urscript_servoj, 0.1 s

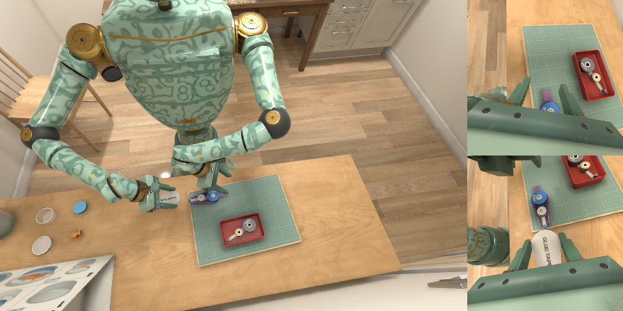R joints 59 43 -74 100 -109 66 -65, 435 -84 931, -2 61 -79, 100 5 1, 54. L joints 84 9 -109 96 119 -138 38, 411 115 939, 18 59 -79, 96 -29 0, 58. Torso joints 392. Base. Camera 725 76 1727, -47 9 -88, 15 99 2
servoj([1.0263, 0.7419, -1.2973, 1.7497, -1.8992, 1.1555, -1.1355]) # right
rq_move(129) # right
servoj([1.4630, 0.1533, -1.9070, 1.6839, 2.0798, -2.4078, 0.6592]) # left
rq_move(121) # left
set_torso([0.392])
set_base([0.000, 0.000, 0.0000])

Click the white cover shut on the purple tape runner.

servoj([0.9917, 0.6682, -1.3058, 1.8391, -2.0501, 1.1456, -0.9434]) # right
rq_move(152) # right
servoj([1.5246, 0.3125, -1.9482, 1.8942, 2.0954, -2.4049, 0.7121]) # left
set_base([0.000, 0.000, -0.0001])
